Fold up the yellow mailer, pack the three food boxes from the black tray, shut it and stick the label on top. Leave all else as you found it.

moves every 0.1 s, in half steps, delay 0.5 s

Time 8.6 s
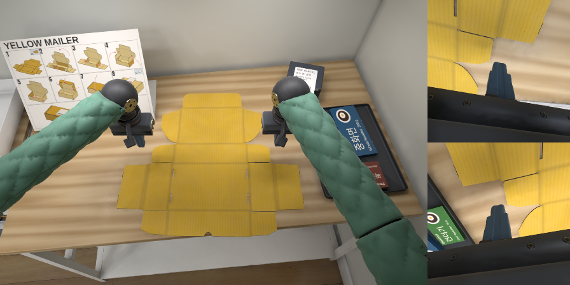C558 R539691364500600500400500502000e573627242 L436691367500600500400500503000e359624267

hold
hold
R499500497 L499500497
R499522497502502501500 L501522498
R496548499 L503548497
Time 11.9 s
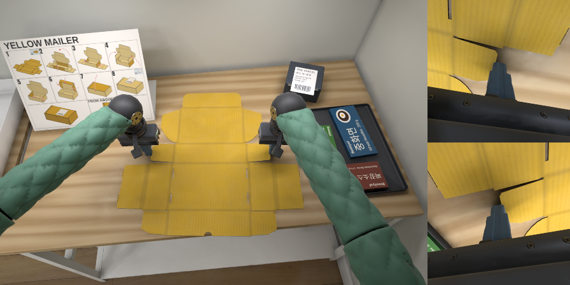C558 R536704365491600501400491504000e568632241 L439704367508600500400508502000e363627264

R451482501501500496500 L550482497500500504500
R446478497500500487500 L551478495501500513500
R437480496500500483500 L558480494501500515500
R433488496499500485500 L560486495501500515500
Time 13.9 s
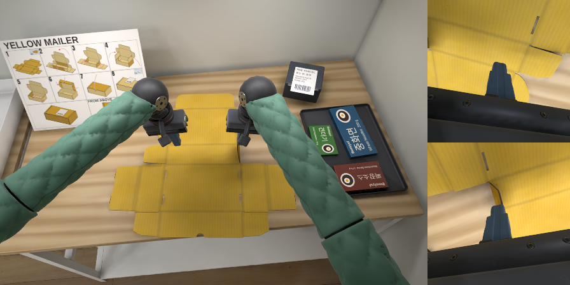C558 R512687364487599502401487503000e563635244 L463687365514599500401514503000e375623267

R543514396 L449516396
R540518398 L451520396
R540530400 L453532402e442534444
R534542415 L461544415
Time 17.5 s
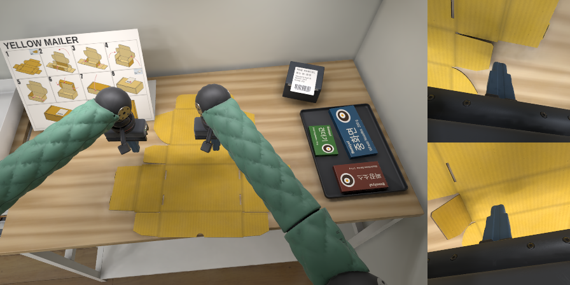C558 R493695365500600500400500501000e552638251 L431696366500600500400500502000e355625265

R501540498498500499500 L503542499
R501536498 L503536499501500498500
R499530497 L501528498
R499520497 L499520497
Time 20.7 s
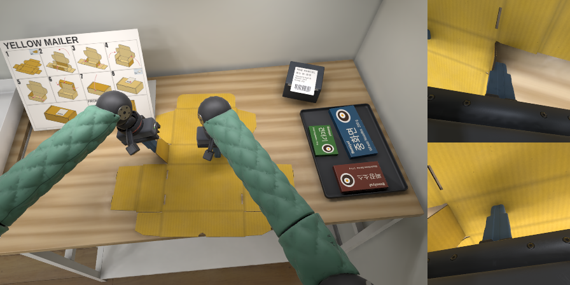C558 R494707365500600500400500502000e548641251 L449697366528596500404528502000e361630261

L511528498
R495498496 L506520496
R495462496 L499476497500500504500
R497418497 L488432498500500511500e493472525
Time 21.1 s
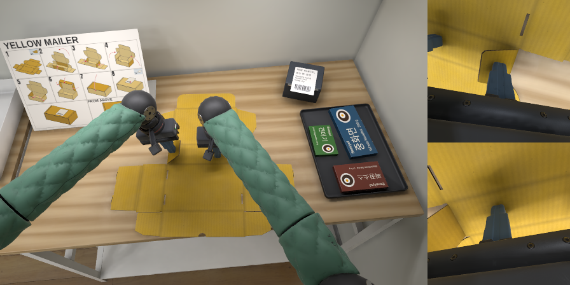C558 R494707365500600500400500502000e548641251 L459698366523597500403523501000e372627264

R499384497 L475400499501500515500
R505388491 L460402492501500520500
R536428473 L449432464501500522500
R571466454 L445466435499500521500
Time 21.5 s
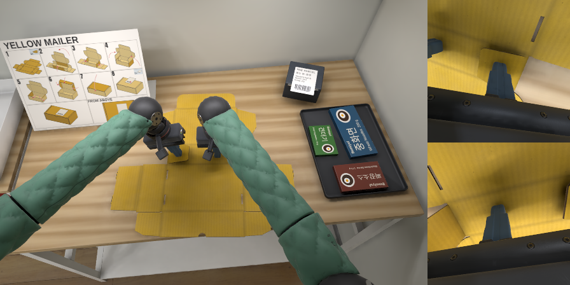C558 R493707365500600500400500502000e548641251 L463704365526597499403526501000e377628263

R590490435 L443490417499500521500
R592492432 L447494414500500517500
R584496424 L448502410498500510500e439524469
R572500416 L451506409
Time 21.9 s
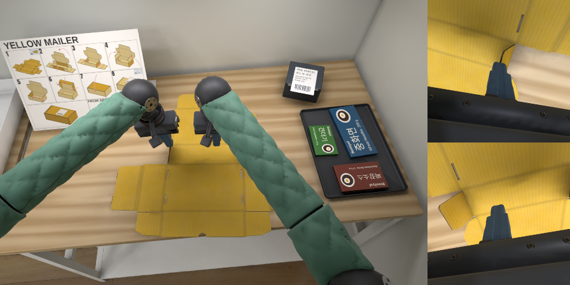C558 R494686365500600500400500502000e553637252 L457687365514599501401514501000e369624266

R558506408 L453510410
R552510402 L455514409
R546514400 L459516410
R544518399 L461520411499500502500
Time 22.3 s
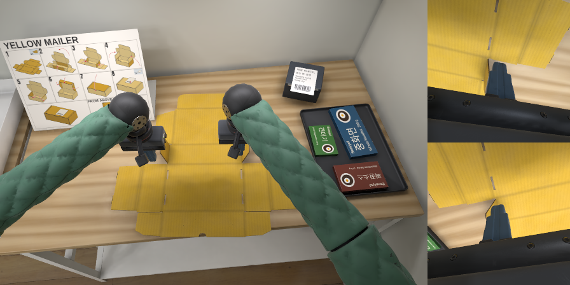C558 R512684352500600500400500502000e568633241 L447684349502600501400502501000e356629261

R540530404 L465530421
R536542415 L471544434
R520550446 L481548459
R509548471 L491544479e497508490
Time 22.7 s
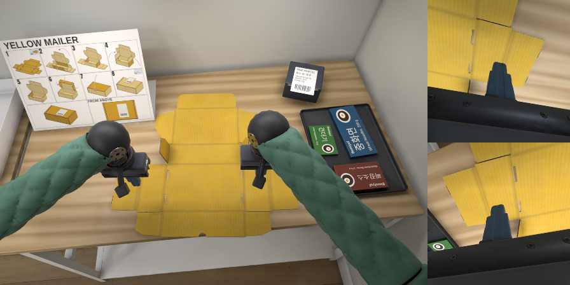C558 R523685336500600500400500502000e582627224 L438686333501600500400501501000e341636251

R502528490 L496526494e504502501
R500510496
hold
hold
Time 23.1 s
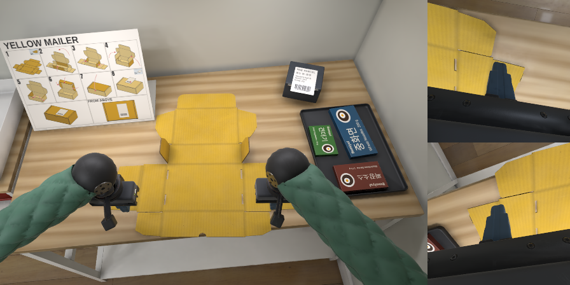C558 R532693315500600500400500502000e592620207 L431694316500600500400500501000e331642240

L500496496
hold
R500510500 L503510497
R504532501 L508534496500502500500
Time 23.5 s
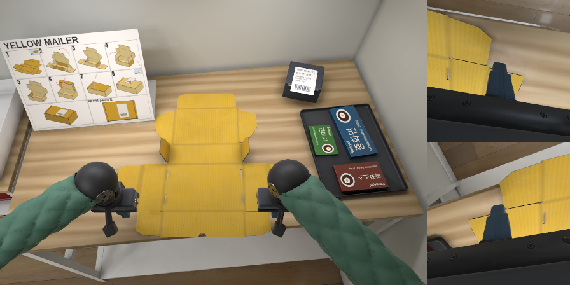C558 R532699313500600500400500502000e592621204 L430699315500600500400500501000e330644238

R506542500502500501500 L510542497
R505532498 L505532498
R501516498 L501516498
R499510497 L497512497
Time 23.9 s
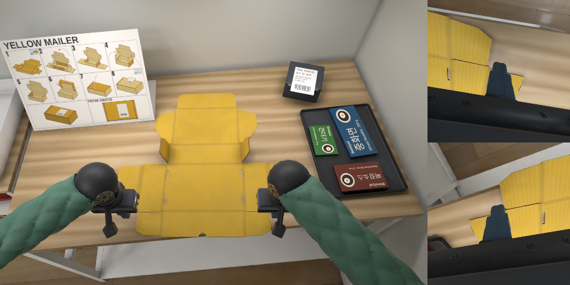C558 R532699313500600500400500502000e592621204 L430699315500600500400500501000e330644237

R499508497 L496508499
R499506497 L498506499
R494504498 L503504497
R485502499 L511504498
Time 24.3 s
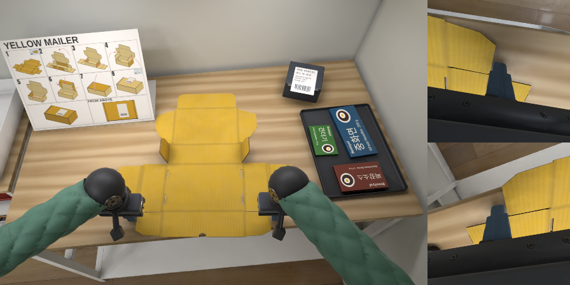C558 R533706313500600500400500501000e590624203 L432706315500600500400500502000e332645237

R479500499 L518502498
R481500499 L520502497
R485498499 L520498497
R486494497 L520496497
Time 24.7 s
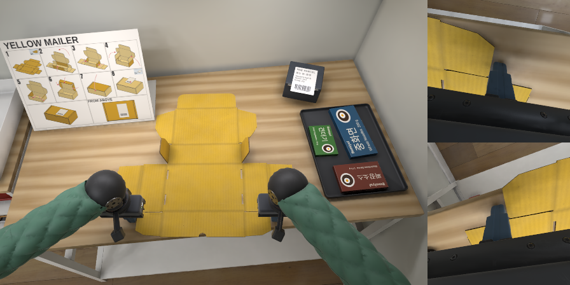C558 R533708313500600500400500502000e589625203 L432708315500600500400500502000e333646236

R486490497 L520492497
R484486496 L518488496
R482482496500500511500 L517480496500500487500
R481478495501500522500 L517476496500500477500
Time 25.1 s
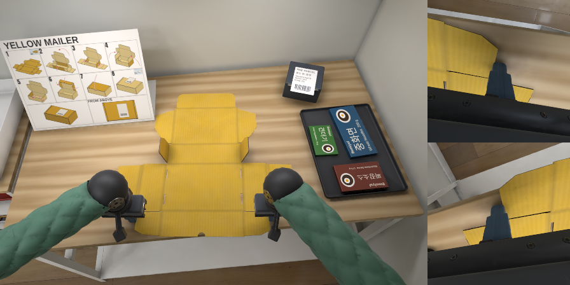C558 R531708313501600500400501502000e588626204 L432708315498600500400498502000e334646237

R478474496500500534500 L521472495501500464500
R476474495500500540500 L521472495500500460500e483512472
R477476498501500539500 L518476496500500460500e485512473
R479476499502500535500 L517476500501500464500
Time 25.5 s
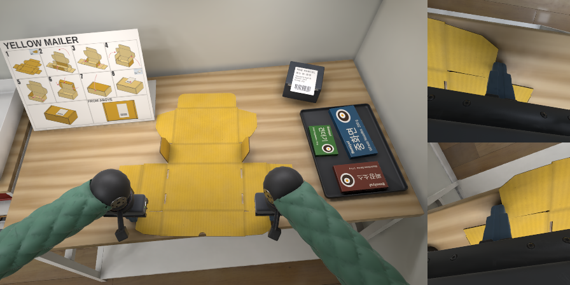C558 R532707314502600500400502502000e589625204 L433707315497600500400497502000e335646237

R475478499501500526500 L525480496499500474500
R467480496 L532480499500500487500
R458480499500500500500 L541480498500500500500
R451480499500500489500 L548480497500500511500
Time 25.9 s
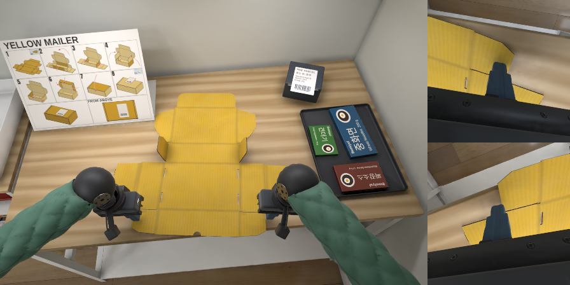C558 R528702313480598500402480502000e590624200 L436702315520598500402520502000e331648232

R445482499500500483500 L555482497501500515500
R437486498500500483500 L558488498500500517500
R437500498500500487500 L559500496500500513500
R439514497 L557512496
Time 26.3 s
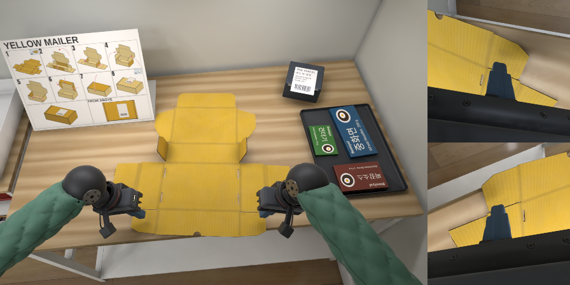C558 R523698313466594501406466502000e589626197 L442698315534594499406534502000e330650228

R452524497500500500500 L544524497502500501500
R467528496500500506500 L530528499502500494500
R477528498502500507500 L520528497501500492500
R488526498 L508526496
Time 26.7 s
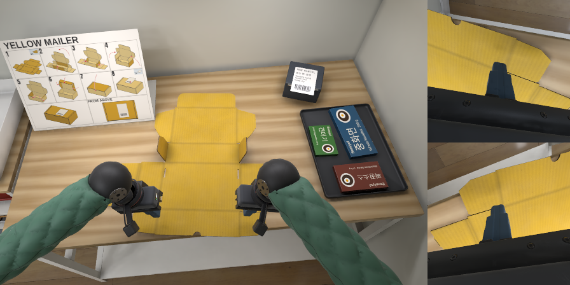C558 R511696314476597500403476502000e586628203 L454696314524597499403524502000e340649235

R494500498501500498500 L501500498501500503500e510494512
R503454497499500491500 L494454498501500509500e504482529
R515416499500500487500 L483414500501500513500e496472539
R529400498500500483500 L468402499500500517500e489468541
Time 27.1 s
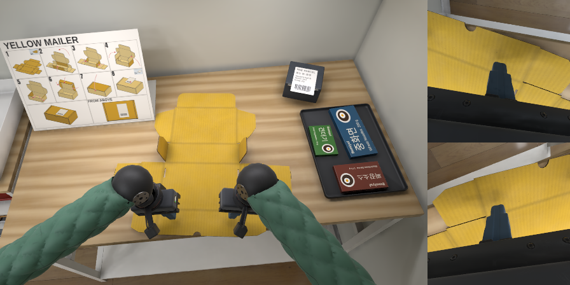C558 R503702314475597500403475502000e580634205 L463702314525597499403525502000e349650236

R537418514500500483500 L463418495508500518510e484474532
R534452545500500487500 L475454486520498516509e479488511
R531478571499500491500 L484480479531496514515e477498498
R529488581498500493500 L489492479536496511500
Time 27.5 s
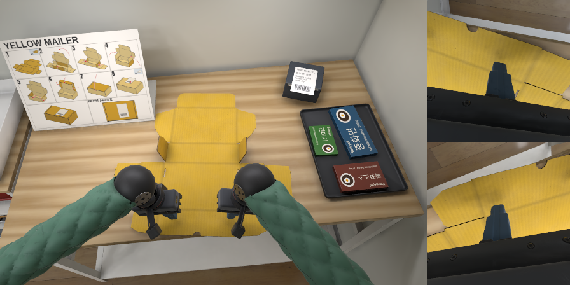C558 R502698314478598501402478502000e580635206 L463698314522597500403522502000e349649237

R528490579500500494500 L486494480536498511514
R528488579501500492500 L487496478538498512500
R529488577501500492500 L488498481537498510506
R530486580501500492500 L490498481538498506500
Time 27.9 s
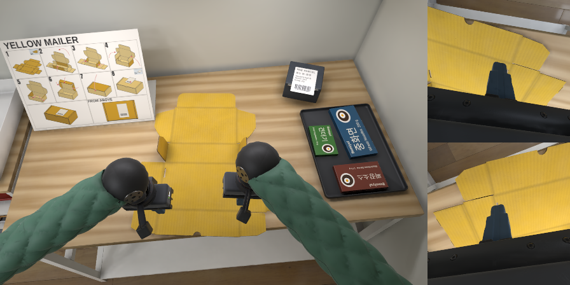C558 R509685320488599501401488502000e585628212 L457685313511599510401511502007e345645242

R530490580501500492500 L491498484537500503506
R528494579501500492500 L492500486538500501500e478504483
R525506571501500496500 L493500489539500499505e480504484
R519516563500500504500 L493502489539500499500e484506481
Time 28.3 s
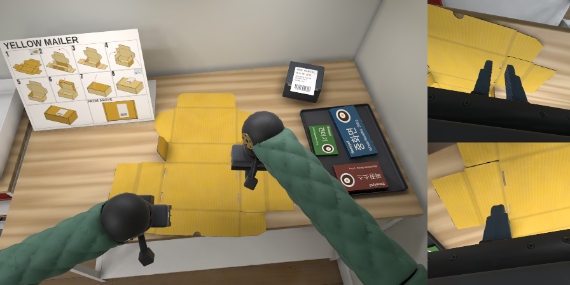C558 R516684337493600500400493502000e581628224 L455685309503593535400502502028e339646239

R514528548501500513500 L492502486539500499506e485510477
R506534534502500522500 L495500485541500498500e489510477
R502536522503500527500 L493502485541500498505e491510478
R500534513501500526500 L492502486540500500500e493508478
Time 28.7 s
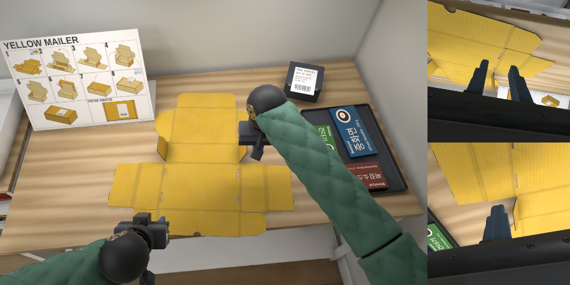C558 R522683353498600500400498502000e576627237 L453685307501581559400500502039e334647234

R498524506502500518500 L493500489530500500500e499506487
L496500492517500500500
R498500499501500503500
hold
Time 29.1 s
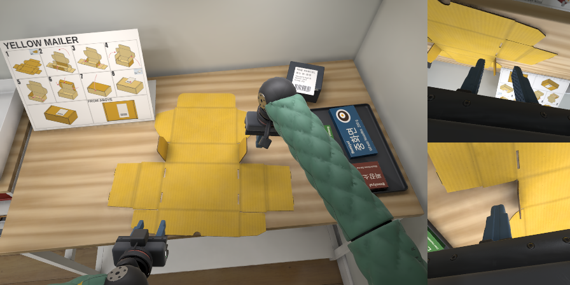C558 R525690363487599500401487502000e572628242 L452686304502561579400501502050e330649229

hold
R501470492500502496500 L492482504478500501493
R503446482500502494500 L482470508455500500486e493480531
R505438453500502489500 L470470517444502501500e488470543
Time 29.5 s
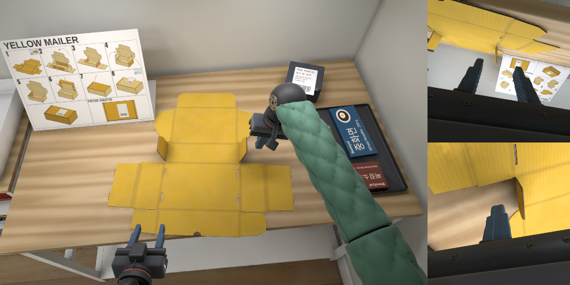C558 R525694365476597501403476501000e569631241 L451686303502547588400500502050e328651225

R506454421499500487500 L463486520444502501493e486470542
R509470397499502487500 L457494524444502502500e491470541
R511486385500502487500 L455500524442502502493e495472541
R511498378499502487500 L454502526442502502500e502472541
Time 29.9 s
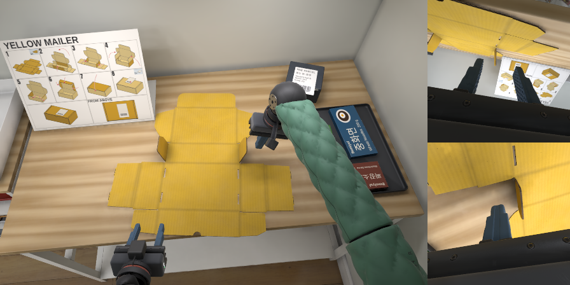C558 R525691364477597501403477502000e569631241 L450685304502555584400500502042e328651225

R512500383499502487500e542480428 L457504524444500501493e506474541
R511502380499502485500e539478429 L457506524444500502500
R509510384499502487500 L456514522444502501493
R507530407498500489500 L460528521455502500500
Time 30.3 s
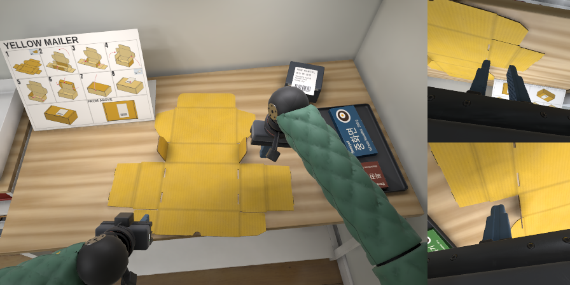C558 R527683348486599501401486504000e579626232 L443683308502583556400499504022e324645233

R506550434 L465544519468500501494
R501554464499500497500 L479552511483500500500
R500546483 L487548506
R500524496 L496530500
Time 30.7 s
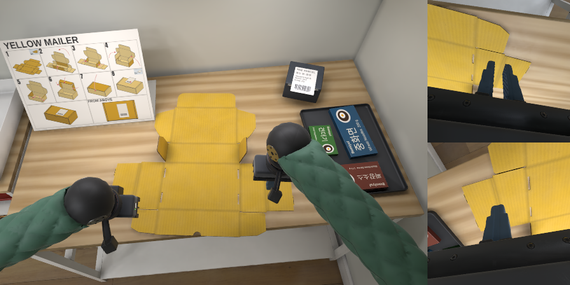C558 R529684324496600501400496505000e590621214 L434684314500598520400499504006e324639240

R500506496
hold
hold
R498512499 L498514495
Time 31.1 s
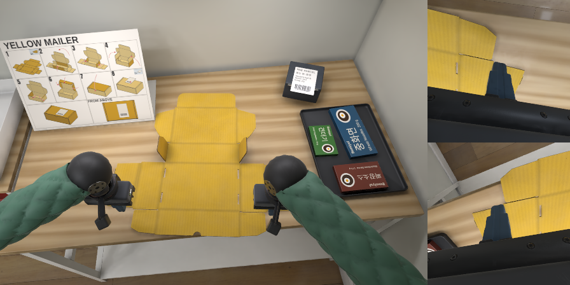C558 R529694313500600500400500505000e593620205 L428693318500600499400500505000e326638243

R500530500 L498530495
R500540500 L498540495
R500536500 L500536496
R499530497 L500530494
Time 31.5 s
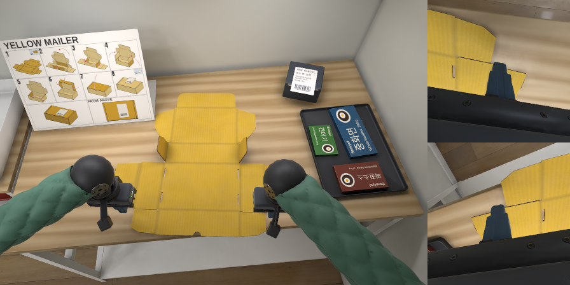C558 R530696312500600500400500505000e592621204 L428696318500600500400500505000e327639242

R500520496 L500520496
R499510497 L498510499
R499508497 L499508497
R499508497 L499508497
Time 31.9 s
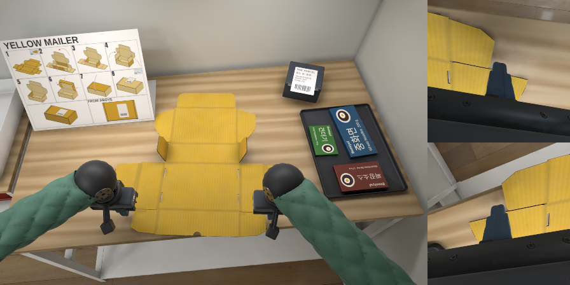C558 R530702313500600500400500505000e591623204 L428702317500600500400500505000e328641240

R496506499 L501508498e511496511
R490502498 L509502499
R481502499 L515502499
R479500499 L520502499500500500500
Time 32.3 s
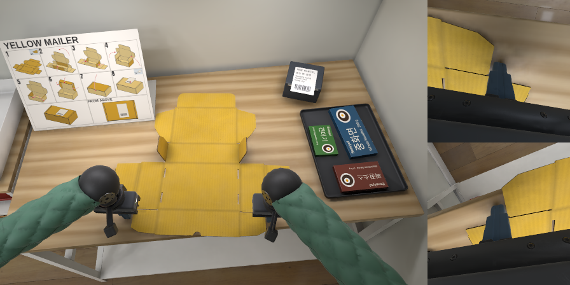C558 R530707313500600500400500505000e589625204 L428707317500600500400500505000e329642239

R481498499 L516500497
R483496500 L516496497
R484492498 L516494497
R484488496 L516488497
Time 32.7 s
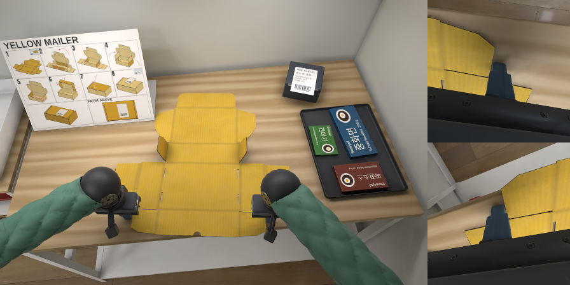C558 R529708312500600500400500505000e588626204 L429708317500600500400500505000e329642240

R482484496502500507500 L517484496500500494500
R482480496502500518500 L517478494500500483500
R481476495502500529500 L520476492500500472500
R478474496501500537500 L520474492499500463500
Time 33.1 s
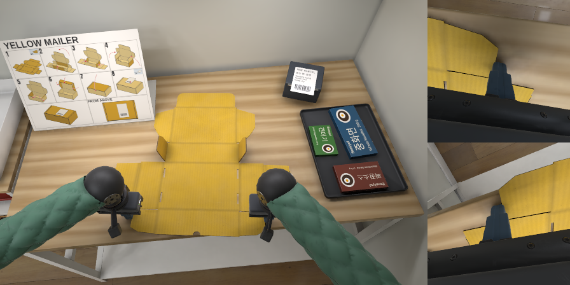C558 R528708313502600500400502505000e587627205 L429708317498600500400498505000e330642240

R480474497502500539500 L517472496498500459500
R481474499503500537500 L513474499499500461500
R477478498501500532500 L520478499499500468500
R470478500499500519500 L529480498499500480500
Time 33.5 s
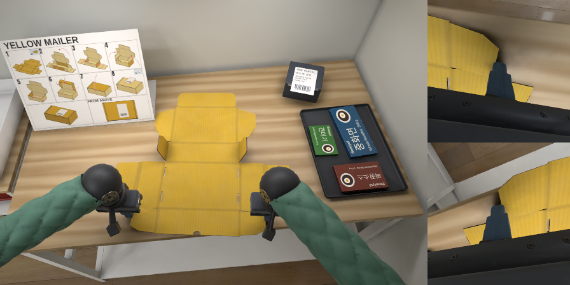C558 R528705313496600500400496505000e588625204 L430705317503600500400503504000e330642240

R464480499 L535482498500500494500
R455480500500500494500 L546478498502500505500
R447482499501500485500 L553480496501500513500e550490544
R440484501500500483500 L557486496500500517500
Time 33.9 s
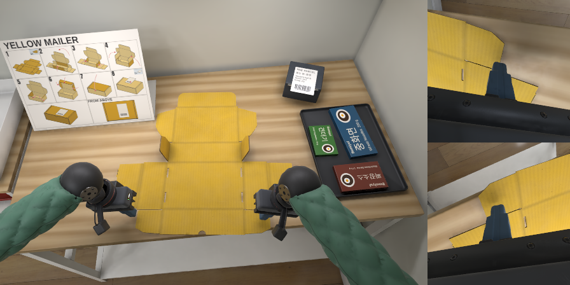C558 R523701313471596502404471505000e590625198 L435700317529596499404529505000e325645233

R436492500499500485500 L560494495501500515500
R438506500 L558506494501500509500
R445518499 L551520495
R460526498501500503500 L536528496501500498500
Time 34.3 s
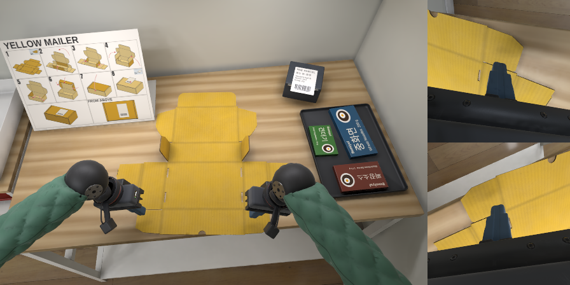C558 R516697313469595502405469505000e588627199 L443697316531595499405531505000e329646233

R473528498500500506500 L525528496500500494500
R482528497 L514528497500500494500
R490518498 L505518498
R499476497502500494500 L499478497500500504500
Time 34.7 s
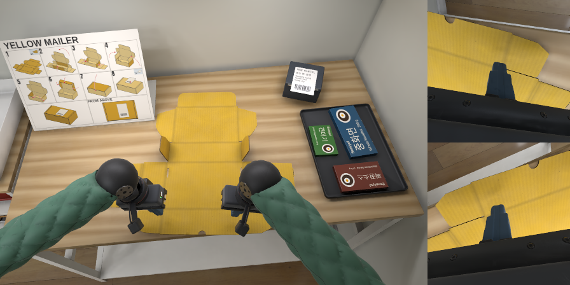C558 R503698314477597501403477505000e583632205 L455698316523597499403523505000e340645240

R510432497502500488500 L491432497500500511500
R524406498500500483500 L477404498501500515500e490464543
R535406503498500482500 L465406497504500518510
R536434528499500485500e512478543 L466434494515498516509
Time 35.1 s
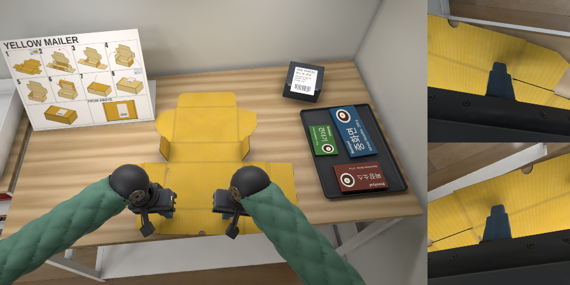C558 R498704314474597501404474505000e578636206 L460704316525597499403525505000e345647239

R532470557499500491500e490496554 L478470485527498514515
R530488575498500493500e479504563 L486490480534498513500
R532488580498500493500e477500566 L488492481538498512514
R532490580501500492500e476500566 L486494480539498510500
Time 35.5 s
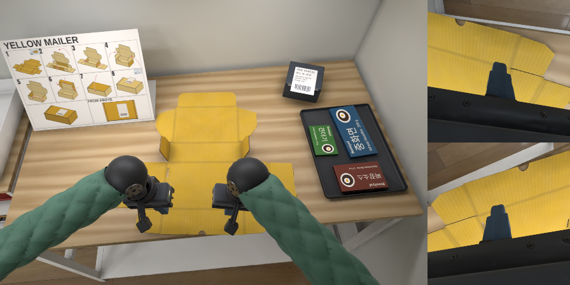C558 R501691314483598501402483505000e581633208 L457691316518598499402518505000e344644243

R533488578501500492500e474500563 L489496479537498510506
R533488578501500492500 L488498481538498506500
R533488578501500492500 L491498484539498504506
R533492578501500492500 L490500486539500499500
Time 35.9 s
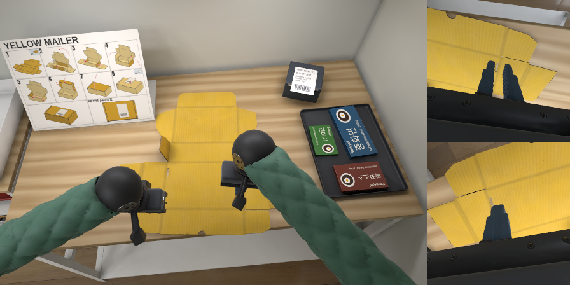C558 R509685326489599500401489505000e582629217 L453685313508598519400507505022e338641244

R531498578 L492500486539500499505
R524510567502500501500 L492500486539500499500e482508478
R520522556502500507500 L492502486539500498506e484508479
R509532538502500518500 L492502488539500498500e485510477
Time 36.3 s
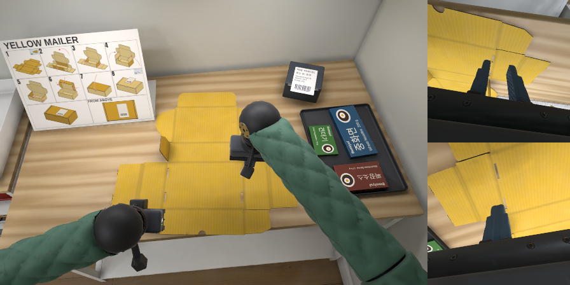C558 R516683343495600500400495505000e578628229 L451685310503590544400500505034e332642241

R505536526502500524500 L492502486539500498505e490512475
R503536516503500527500 L494502487540500500500e494512476
R498530510502500522500 L494502487537500499500e495510479
R498518506501500513500 L495502490524500498500
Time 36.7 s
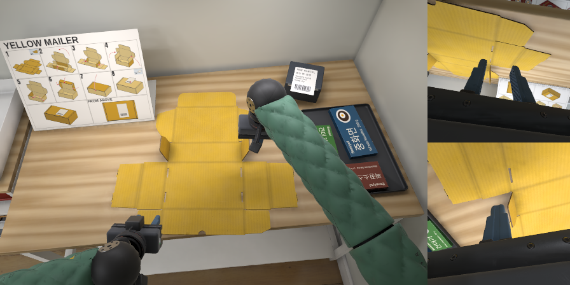C558 R522685358496600500400496505000e574628240 L449685308503574567400499505045e328645235

R497504501502500505500
L498496499
hold
R500490496 L499494497497500501493
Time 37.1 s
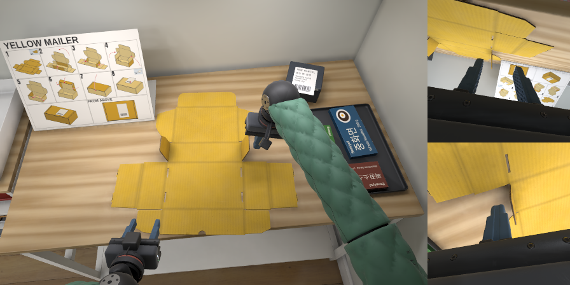C558 R523693364480598501402480505000e570631241 L448686306503553585400499504050e324647229

R501470492500500496500 L494486500478500501500
R504450482498500493500 L489476502459500502491
R510442457500500489500 L481474510446500501500e497474542
R515452426500498487500 L475484514444500501493e500470547
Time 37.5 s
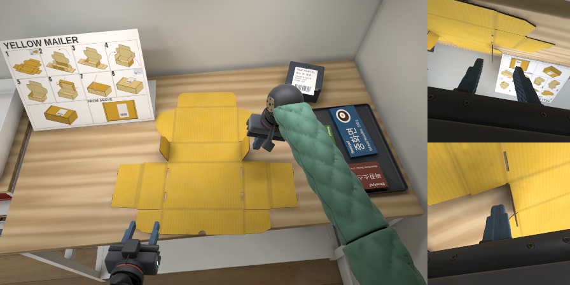C558 R523694364475597502403475505000e568632241 L447686305504547588400500504050e323648227

R519468403499498487500 L471492519444498501500e502470546
R522484389499498487500 L469498520444498502493
R522498384499498487500 L467502520444498502500
R521500386499498485500 L468502518444500501494
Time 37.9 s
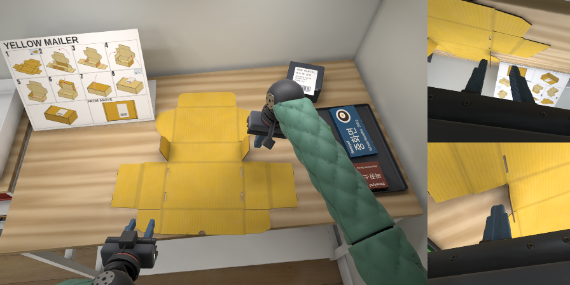C558 R524688362479598501402479505000e570630240 L446684306503563578400500504037e323647229

R522502384499498485500 L467508520442498500500
R519508392499500487500 L470512519446498501491e528480540
R516530412497500490500 L470528519455500500500
R511552436498500493500 L471542519468500501493
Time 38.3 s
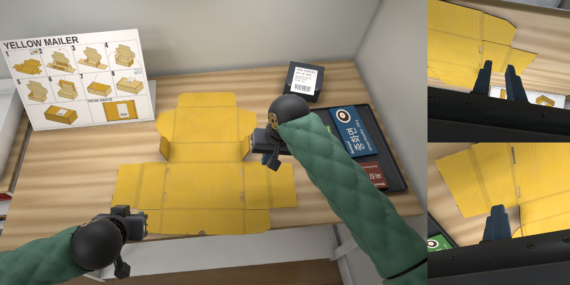C558 R527683342488599501401488503000e582625227 L441683310501588548400500504023e322641237

R504554467 L481552512483500500500
R499544485 L491546507
R500522496 L496528500
hold
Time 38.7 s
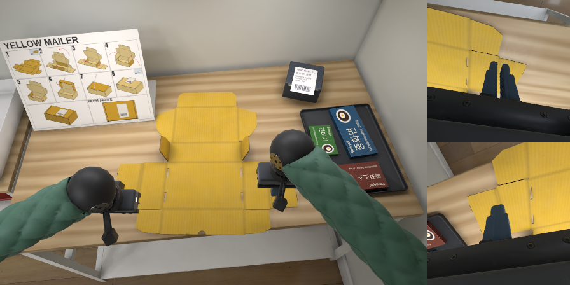C558 R531685320498600501400498503000e594617212 L434685314500599511400500503007e325638243

hold
hold
R501514498 L501514496
R501532498500498500500 L501532496500498500500
